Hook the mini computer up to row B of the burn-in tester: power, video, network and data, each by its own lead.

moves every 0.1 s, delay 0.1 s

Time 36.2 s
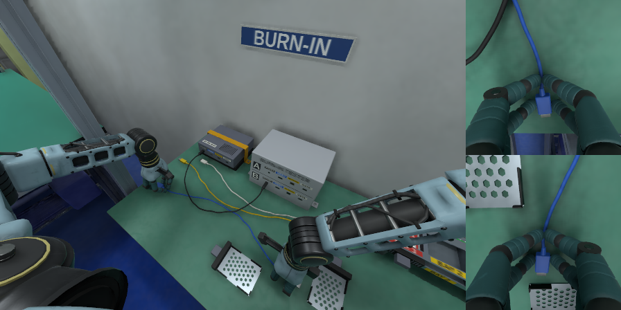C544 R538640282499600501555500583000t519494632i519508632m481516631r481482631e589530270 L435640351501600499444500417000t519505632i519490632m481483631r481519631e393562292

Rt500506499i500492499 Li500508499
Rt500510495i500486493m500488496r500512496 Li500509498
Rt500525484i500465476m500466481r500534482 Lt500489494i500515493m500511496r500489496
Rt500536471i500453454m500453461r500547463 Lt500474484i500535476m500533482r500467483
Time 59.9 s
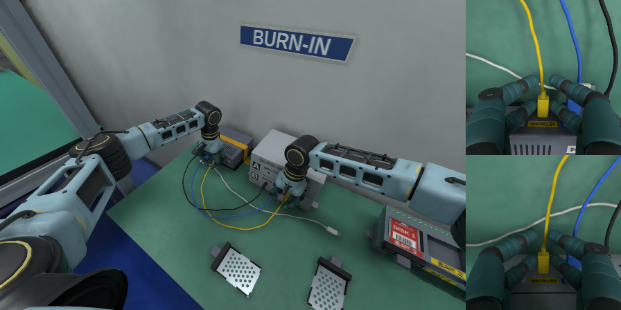C544 R546631331499600498417500556015t519484631i519516631m481517631r481483631e591555273 L482631374499600499416500554016t519517631i519485631m481483631r481517630e431571318

R500497497i500501500m500501500r500499500 L499498497t500500501i500498501m500499501r500501501
R499494494i500499500 L497494494i500501500
R497488492e501491499 L496488492m500501500r500499500e497499500
R495480490 L494480489i500501500e490493499
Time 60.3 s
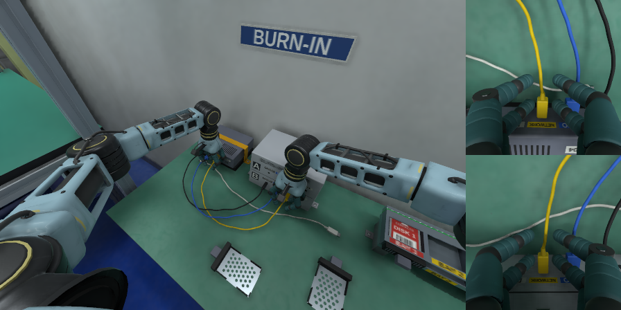C544 R545630330499600499417500556021t519482631i519519631m481519631r481481631e592554273 L481630373499600499416500554022t519518631i519481631m481481632r481519631e430571317

R493473488 L493473488
R492470487 L492469487
R493470487 L493469487
R494476488 L494475488
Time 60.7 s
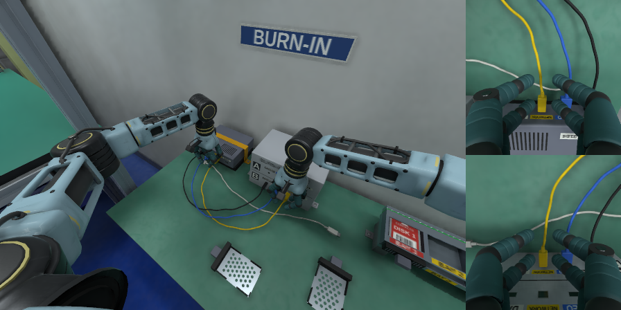C544 R543620326499600499417500556021t519482631i519519631m481519631r481481631e594548271 L479620369499600499416500554021t519518632i519481631m481482631r481519631e424567316

R496483491 L496483490
R497491493 L497490494
hold
hold
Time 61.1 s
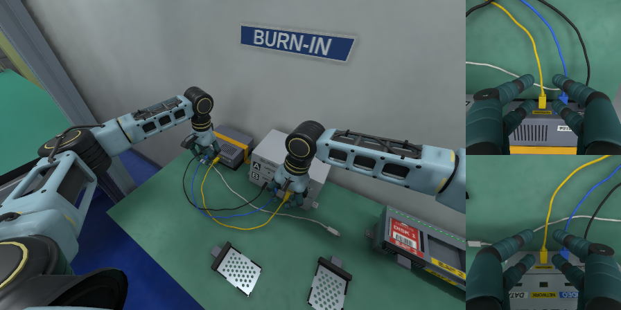C544 R541616324499600499417500556021t519482631i519519631m481519631r481481631e595546271 L477616367499600499416500554021t519518632i519481631m481482631r481519631e422566315

hold
Lt500501500
Lt500507502i500493502m500493502r500507502
Lt500522504i500478504m500478504r500522504
Lt500537502i500463502m500462502r500537502
Lt500538497i500460498m500460498r500539498
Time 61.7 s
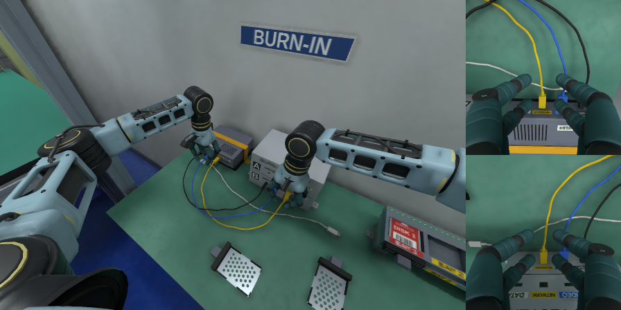C544 R541616324499600499417500556021t519482631i519519631m481519631r481481631e595546271 L477616367499600499416500554037t519527634i519474633m481474633r481526633e422566315

Lt500526495r500528496
Lm500485496
hold
Lr500503499
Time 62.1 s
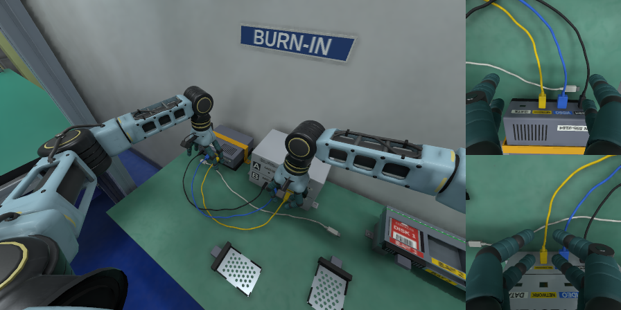C544 R541616324499600499417500556021t519482631i519519631m481519631r481481631e595546271 L477616367499600499416500554112t519565631i519436632m481437632r481563632e422566315

hold
Rt500493502i500506502m500507502r500493502
Rt500478504i500522504m500522504r500478504
Rt500463502i500537502m500537502r500463502
Rt500462497i500540498m500539498r500461498
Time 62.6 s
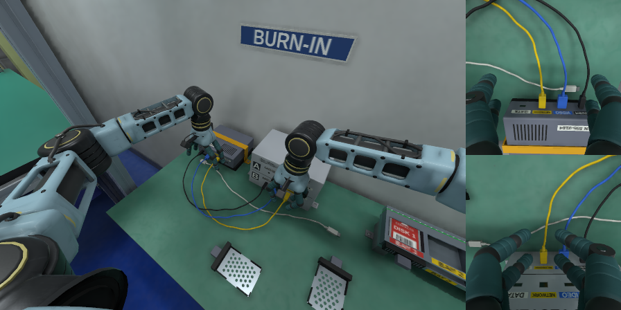C544 R541616324499600499417500556048t519467635i519531634m481531634r481469634e595546271 L477616367499600499416500554112t519566631i519435632m481434631r481566631e422566315

Rt500474495m500528496r500472496
hold
Rt500496499r500493498
hold
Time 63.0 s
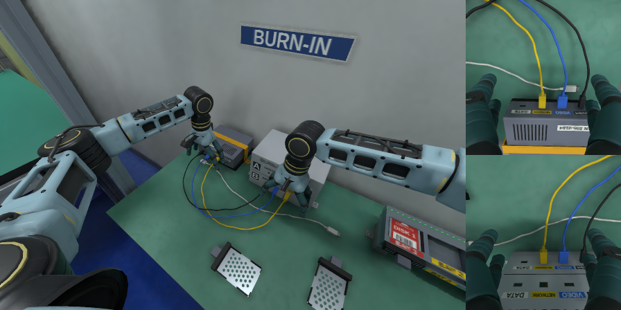C544 R541616324499600499417500556112t519435631i519563632m481563632r481437632e595546271 L477616367499600499416500554112t519566631i519435632m481434631r481566631e422566315

R501499498500501500500t500506501i500495500m500494500r500505500 L501499498t500494500i500505499m500506500r500494500
R500500492500503500500t500512500i500489500m500488500r500512500e501497499 L504501495500497500500t500487500i500511499m500513500r500488500
R500502485500507500500t500512500i500489500m500488500e506497496 L508503492500494500500t500488500i500511500m500512500r500488500
R505504478500513500500t500510499i500490499m500489499r500510499e512496492 L512505488500489500500t500488500i500511500m500511500r500489500
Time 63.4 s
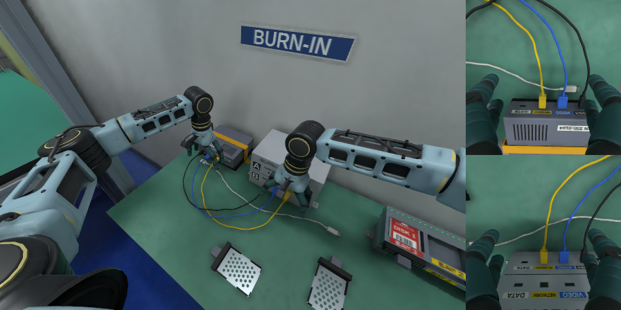C544 R541616323499600498418500557103t519441632i519560632m481559631r481440632e595546270 L477616367499600499415500553104t519559631i519439631m481440631r481560631e422566315

R513507474500519500500t500511499i500490499m500489499r500510499e519498487 L515507486500485500500t500488497i500512500m500511500r500489500
R520509472500526500500t500511494i500489497m500488494r500511497e523497483 L517509484500479500500t500488492i500511497m500512495r500489496
R525510473500531500500t500513487i500488490m500487487r500512490 L518510483501476500500t500484485i500511491m500511490r500489491
R528510475499535500500t500516483i500484484m500483483r500516484 L517510483501473500500t500485484i500515484m500517482r500485484
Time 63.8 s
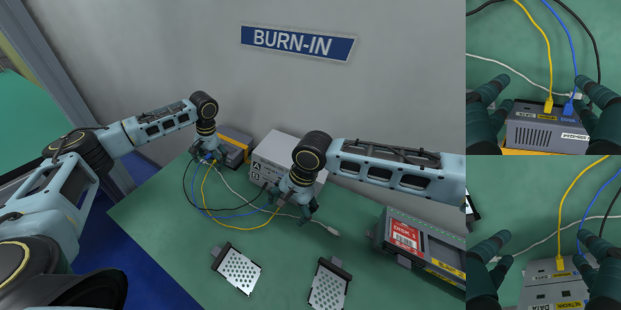C544 R544618316499600499430500571075t519456629i519547631m481545630r481453630e601545267 L482619363499600498408500539073t519543628i519454631m481454630r481546631e423567315

R528511477499536500500t500513486i500485484m500486485r500515484 L516510483501472500500t499488488i500515484m500514485r500485484
R528511478499536499500t500510490i500488487m500490489r500512487 L516510484500472500500t500491492i500512487m500511488r500488487
R528511479500536499500t500503497i500492492m500497496r500508492 L516510485500472500500t500494496i500509491m500509492r500491491
R528511481500536499500t500502498i500497497m500498497r500503497e519502479 L515510485500472500500t500498498i500507495r500493495
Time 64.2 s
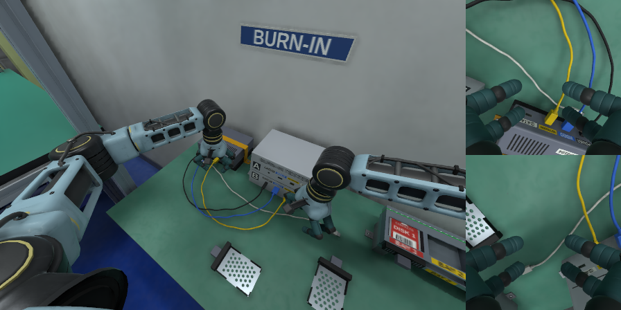C544 R553622308499600500464500593040t519473611i519529614m481527612r481471614e609545259 L487622358499600499400499508039t519526611i519471614m481471613r481529614e424570315

R529512483500536499500i500501500m500500499r500499500e517500479 L515511485500472500500t500498500i500502498m500502498r500498498
R530514487499536499500t500506497i500493497m500492496r500507497 L515512485500472500500t500499500i500503499m500502499r500497499e507506501
R530516494499535500500t500501500i500499499m500499499r500501499 L515514485501472500500t500496498i500504498m500506498r500496498
R529517505500535500500t500505497i500491495m500491495r500509495 L514515486501472500500t500499500i500502500m500501500r500498500
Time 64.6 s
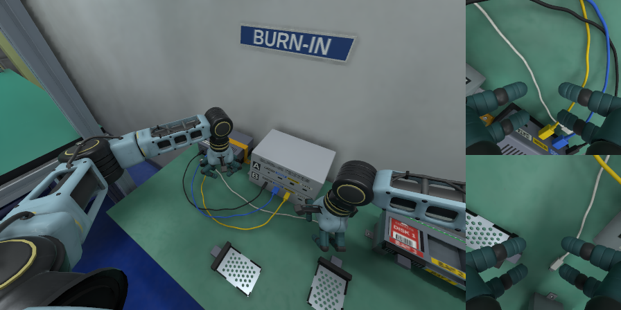C544 R563626303499600500506500600033t519476609i519525611m481525610r481475610e615545252 L493626353499600499403499476030t519522609i519476610m481476609r481524610e426572316

R526519514500534499500t500498501i500502500m500502501r500498500 L514517486501473499500i500501500
R522519520500530499500 L512517487500476499500
R518518522500524499500 L510517489500481499500t500501500
R514515519501516499500 L507516492500487500500
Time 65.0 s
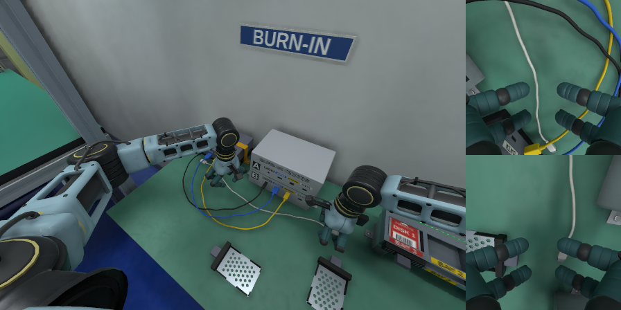C544 R573633308500600499547501588031t519476609i519523609m481523609r481477609e616549252 L498632349500600500417500444027t519521609i519478609m481478609r481522609e429576315

R511511515t500499500 L504514495
R506506509501503500500 L502509497500497500500
R503502505 L500504498
hold
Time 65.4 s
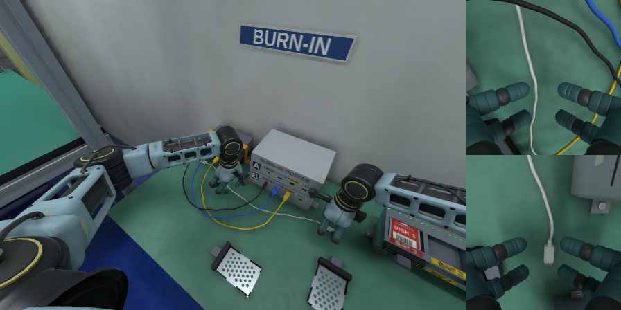C544 R576637312500600500556500583033t519475609i519525609m481524610r481475609e615551253 L499636347499600500422499437028t519522609i519478609m481478609r481522609e430578315

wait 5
L499500499
hold
hold
R500505499500501500500
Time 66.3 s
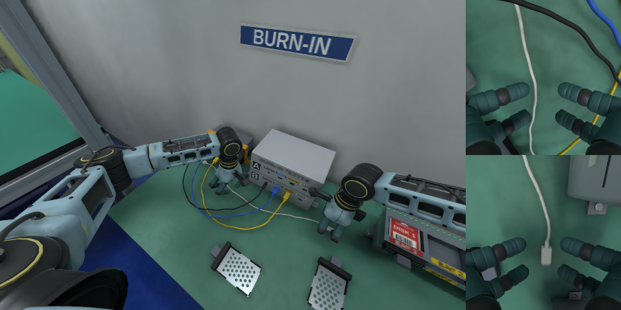C544 R577637313500600500556500583033t519475609i519525609m481524610r481475609e615552253 L499637347500600500422500437028t519522609i519478609m481478609r481522609e430578315

R499511500500502500500
R499516501500503500500
R499517502500503500500
R499517501
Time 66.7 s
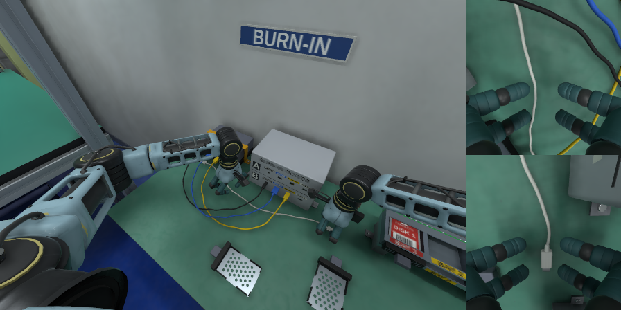C544 R576641313500600500558500581033t519475609i519525609m481524610r481475609e614554255 L499637347500600500422500437028t519522609i519478609m481478609r481522609e430578315

R499516500t500505500i500495500m500496500r500505500e495505506
R500513499e496504505
R500509499t500505500i500495500m500495500r500505500
R500505499t500505500i500495500m500495500r500505500
